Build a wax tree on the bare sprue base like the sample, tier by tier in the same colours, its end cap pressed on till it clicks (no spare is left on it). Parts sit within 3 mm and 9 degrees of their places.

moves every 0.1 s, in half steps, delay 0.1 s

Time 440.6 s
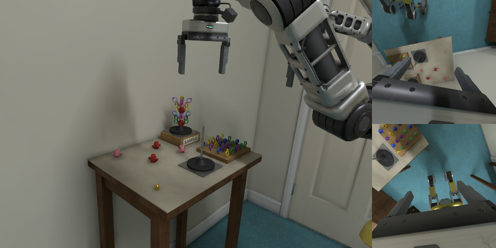C518 R601535470500600500592500539110e670493487 L513523430500600500408500461110e537483363

hold
R500494500 L500494500
R500480500e500482500 L500480500e500482500
R500464500e500464500 L500464500e500464500
R500454500e500456500 L500454500e501456501
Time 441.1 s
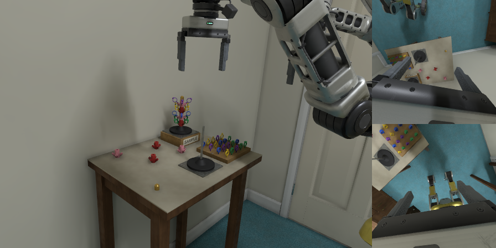C518 R601531470500600500592500539110e670491487 L513520430500600500408500461110e537481364

R500452500e500456497 L500452500e501456501
R500456500e499458499 L500456500e501458501
R500464500e501462501 L500464500e499462499
R500480500e501470504 L500480500e497470497
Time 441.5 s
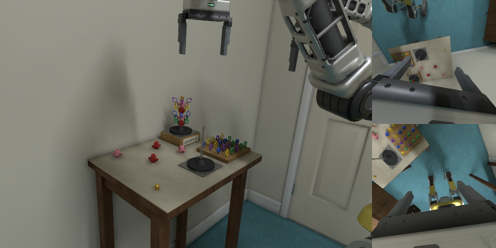C518 R601521470500600500592500539110e670481486 L513510430500600500408500461110e537471364

L500494500
hold
hold
hold
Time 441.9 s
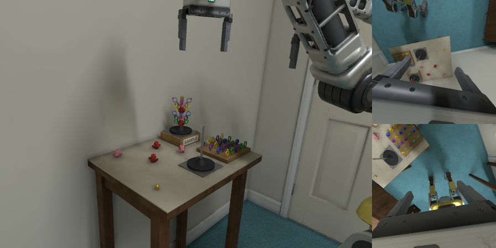C518 R601520470500600500592500539110e670478487 L513508430500600500408500461110e537468363

hold
B500500502
B500500508
B500500517
B500500527
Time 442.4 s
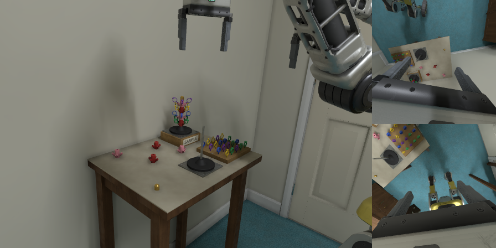C518 R600520470500600500592500540110e669478487 L513508429500600500408500460110e537468362

L499500499 B499500536
R499500499 B499500544
L500500497 B499500551
B500500558
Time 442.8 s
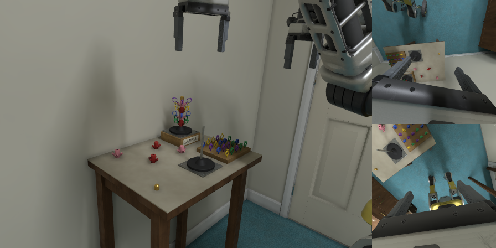C518 R592520465500600500587500549110e659478489 L510508415500600500413500450110e542468351

B499500564
B499500570
B499500574
B499500576
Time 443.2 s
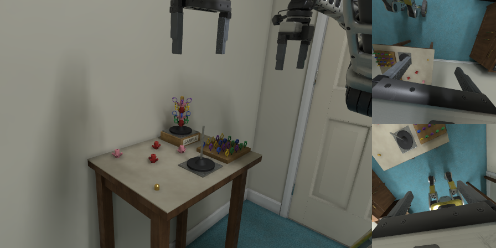C518 R580520453500600500576500565110e640478490 L509508388500600500424500434110e552468332

L500500500 B499500578
B499500580
B499500580
B499500579
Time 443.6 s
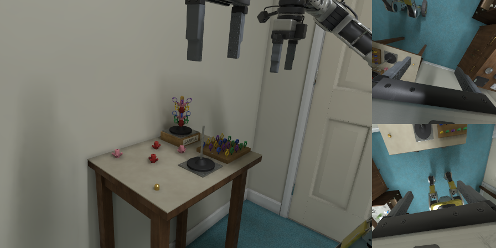C518 R568520436500600500558500582110e618478487 L514508356500600500442500418110e570468312

B499500576
B499500573
B499499569
B499499564
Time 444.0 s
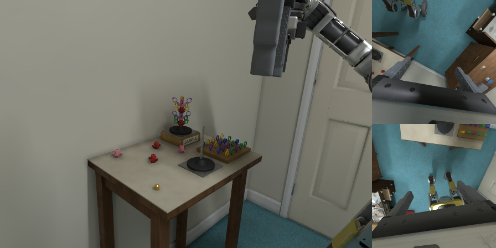C518 R560520417500600500537500593110e597478478 L527508327500600500463500407110e592468297

B500500558
B500500551
B499500543
B499500534
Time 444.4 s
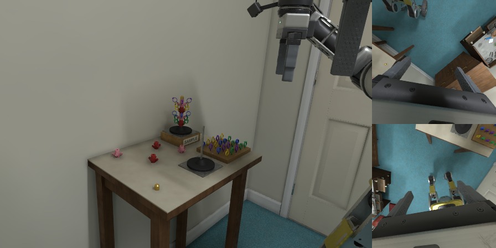C518 R558520402500600500520500598110e583478469 L542508307500600500481500402110e610468290

B500500526
L499500501 B500500518
R499500501 L497500503 B500500508
B505500502
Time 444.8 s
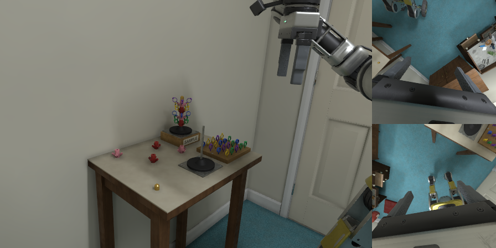C518 R558520395500600500511500599110e577478463 L550508299500600500489500401110e620468287

B515500502
B528500505
R494502500 B541501507
B551501509
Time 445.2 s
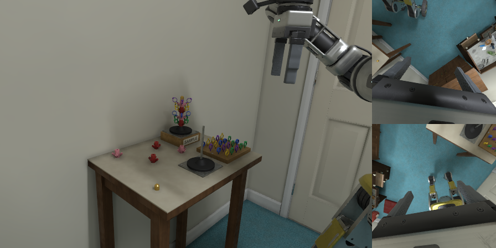C518 R552519395500600500510500599110e570478464 L545508299500600500490500400110e614468288

B557501511
B560500511
B561500511
B558501510
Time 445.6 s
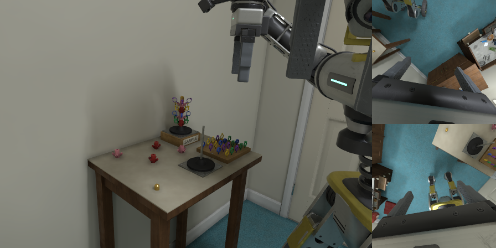C518 R527520394500600500507500600110e544478463 L523508298500600500493500400110e593468289

B552501509
L501500499 B543500508
B532500506
B519500504
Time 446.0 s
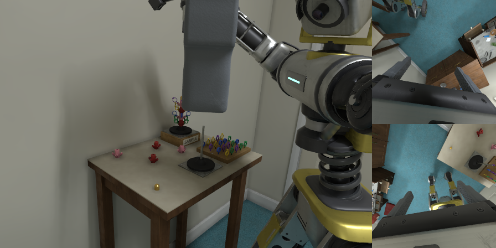C518 R503520393500600500504500600110e518478463 L502508297500600500496500400110e573468290

B507500501
B500500493
B499500482
B500500471
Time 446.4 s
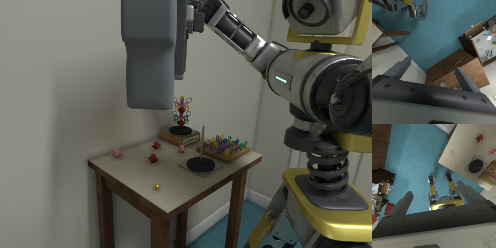C518 R499520393500600500504500600110e513478463 L497508297500600500496500400110e568468290

L496500501 B500500461
R499500501 L499500501 B500500451
B500500442
R500500503 L500500503 B500500435
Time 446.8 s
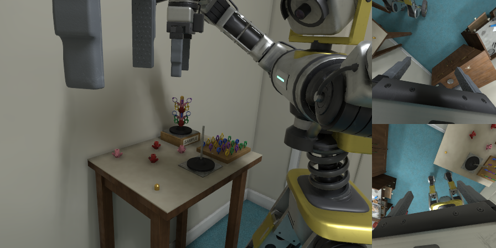C518 R499520403500600500516500599110e521478471 L486508308500600500485500401110e556468293

L497500503 B500500430
B500500426
B499500424
B499500424
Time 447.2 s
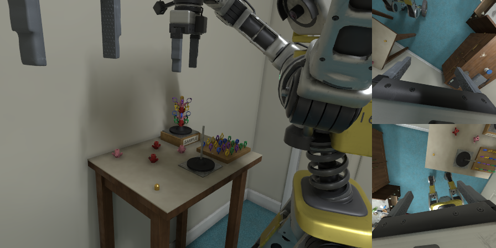C518 R502520421500600500536500593110e538478483 L469508331500600500464500407110e534467302

B499500425
B500500429
B500500434
B499500440
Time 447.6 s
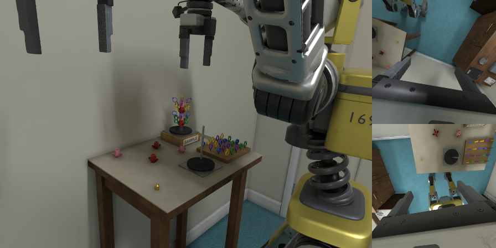C518 R510520440500600499557500582110e559478491 L457508359500600500444500417110e513467316

B499500448
B500500458
L500500497 B500500469
B500500480
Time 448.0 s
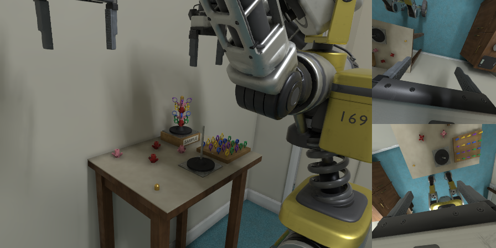C518 R518520451500600499569501572110e575478494 L453508380500600500431500428110e501467328

R500500497 B500500491
L500500497
R499500499
hold
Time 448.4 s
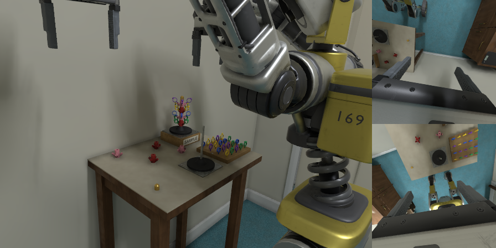C518 R520520453500600500572500569110e578478494 L452508385500600500428500430110e499468331

hold
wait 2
L499504501503502500500
L497510503503506500500
L496514504506512500500
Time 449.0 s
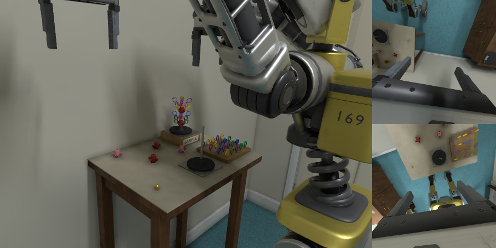C518 R520520453500600500572500569110e578478494 L452508385500600501428501431110e498468331

L496520507508516500500e495512489
L494524508511518500500e496514487
L494528511513522502500e493520484
L494534517517526503500e489526480
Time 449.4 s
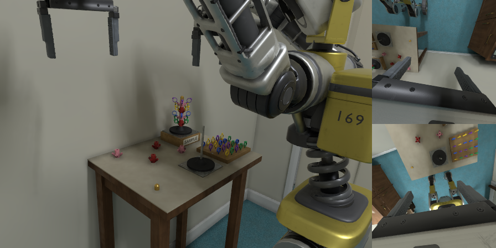C518 R520520453500600500572500569110e578478494 L451513386500600507421504439110e497471328

L494538523518530505500e488530479
L497540528521534505500e485534479
L501544533523536506500e483540477
L504544538525540509500e483544477
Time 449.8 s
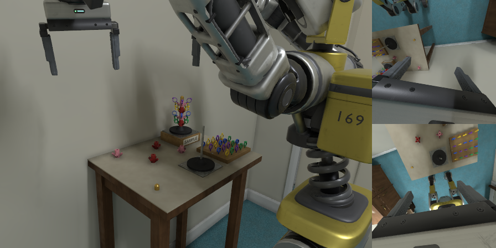C518 R520520453500600500572500569110e578478494 L450521391501598521409509460110e494477324

L509544547530544510500e482548479
L515542555532546513500e481554480
L520540564537550518500e479560481
L527536574541552522500e478566486
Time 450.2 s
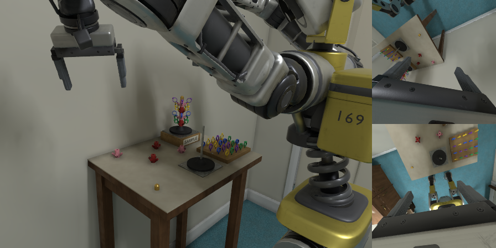C518 R520520453500600500572500569110e578478494 L452531401504591541400507494110e490488319

L534528581543552525500e476568490
L537518587546548530500e473576495
L535504594552542536500e473580501
L524488597556530540500e473582509
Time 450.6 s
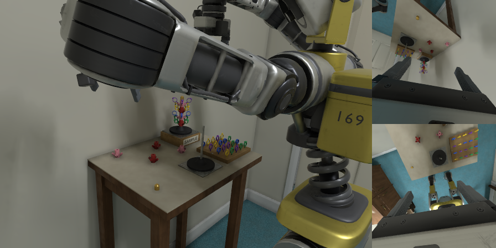C518 R520520453500600500572500569110e578478494 L459537419509575566407483531110e485503317

L503472595556514540500
L477454586555498536500
L457446567549486528500
L446440550546480519500e483540525
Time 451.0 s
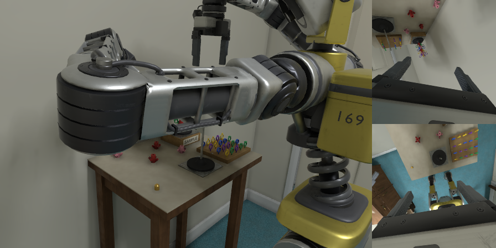C518 R520520453500600500572500569110e578478494 L461531439501543590422444527110e479521321

L444434537545478515500e487530521
L449430528542480512500e487530524
L457432522542484509500e487528527
L467430518544490511500e488528525
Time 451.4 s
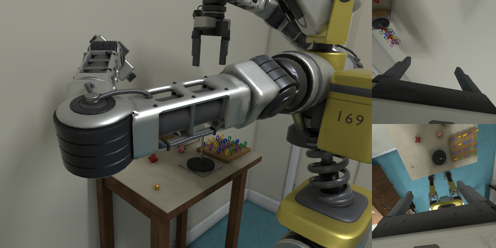C518 R520520453500600500572500569110e578478494 L450517449484509598428431495110e475530327

L483430517544496511500e488526525
L497434514541504511500
L515438516537512515500
L529444516534516517500e488530537
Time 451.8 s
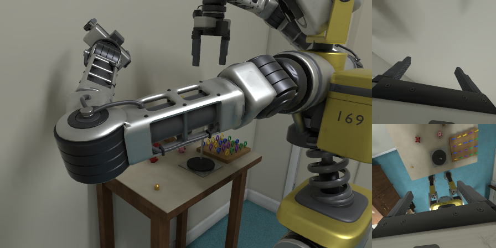C518 R520520453500600500572500569110e578478494 L446502453482476595433432470110e472535333

L546452516531522520500e488528539
L562460518527528524500e488524542
L573468518521530527500e488516542
L583480517515530533500e488510539
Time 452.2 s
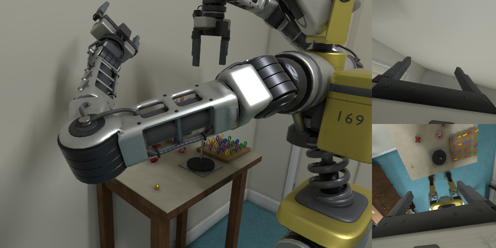C518 R520520453500600500572500569110e578478494 L456491456503453588438430464110e470541341

L589486514509530541500e488504539
L592496514505530548500e487500541
L593506513501526552500e487492541
L589514511499520557500e488488537
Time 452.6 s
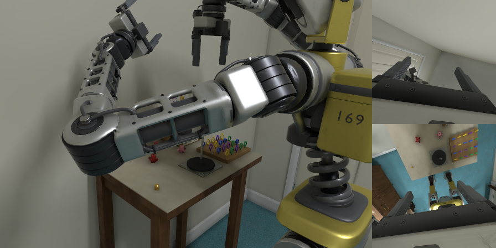C518 R520520453500600500572500569110e578478494 L475488459537452579454416471110e467542350

L580522511499516562500e488484537
L569530511496514565500e488480537
L556534512495510566500e488474534
L542538512493504568500e490472532
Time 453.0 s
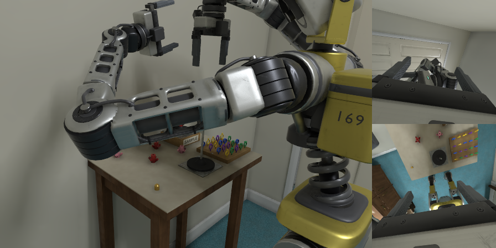C518 R520520453500600500572500569110e578478494 L493492462565477573493403476110e465539358

L528542515492500566500e491472531
L514544517491498565500e492472530
L498546518489496561500e494470528
L487548518486494558500e494466523
